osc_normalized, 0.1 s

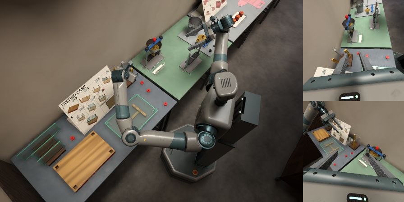R 350 -334 433, 72 34 -60, 34 -93 -13, 128. L 635 -46 316, -2 -71 -71, -99 13 -10, 45. Base. Camera 305 724 1437, 11 -47 -87, -94 -33 6

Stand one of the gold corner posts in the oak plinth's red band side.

[0.000, 0.000, 0.000, 0.000, 0.000, 0.000, -1.00, 0.079, -0.085, -0.081, 0.005, 0.025, -0.052, 0.30, 0.000, 0.000, 0.000]
